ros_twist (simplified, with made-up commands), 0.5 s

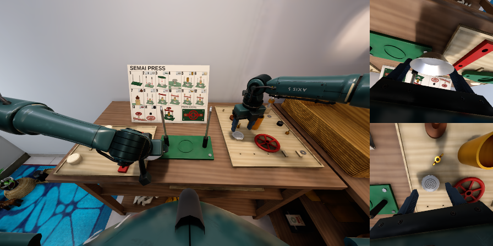R 528 -247 69, 0 -1 -100, 19 -98 1, 69. L 392 133 76, 55 2 -83, -3 100 0, 94. Base. Head 2 42. Camera 113 3 465, 74 2 -67, 3 -100 0

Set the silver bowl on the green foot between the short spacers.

right_twist: {linear: {x: 0.000, y: 0.000, z: 0.000}, angular: {x: 0.00, y: 0.00, z: 0.00}}
right_gripper: {position: 0.069}
left_twist: {linear: {x: 0.038, y: -0.193, z: 0.005}, angular: {x: -0.02, y: -0.11, z: -0.03}}
left_gripper: {position: 0.092}
cmd_vel: {linear: {x: 0.000, y: 0.000}, angular: {z: 0.000}}
head: {pan: 0.00, tilt: 0.00}
